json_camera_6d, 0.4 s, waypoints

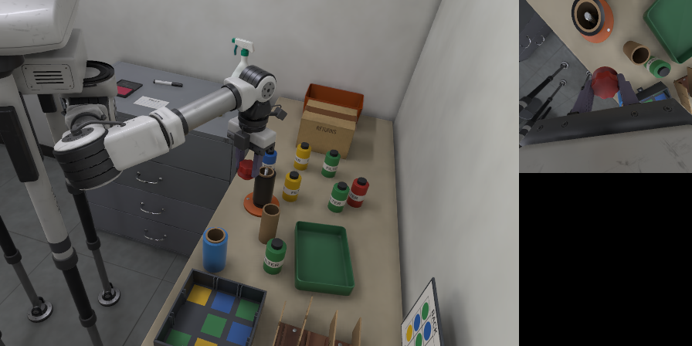R -30 -14 895, -11 79 61, 77 45 -44, 41. Base. Camera 742, 11 -78 -61
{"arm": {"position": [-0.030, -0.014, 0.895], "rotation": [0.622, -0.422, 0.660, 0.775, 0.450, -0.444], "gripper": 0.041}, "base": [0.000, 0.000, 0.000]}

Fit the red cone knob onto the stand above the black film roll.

{"arm": {"position": [-0.015, -0.027, 0.913], "rotation": [-0.136, -0.615, 0.777, 0.985, -0.003, 0.170], "gripper": 0.031}, "base": [0.000, 0.000, 0.000]}
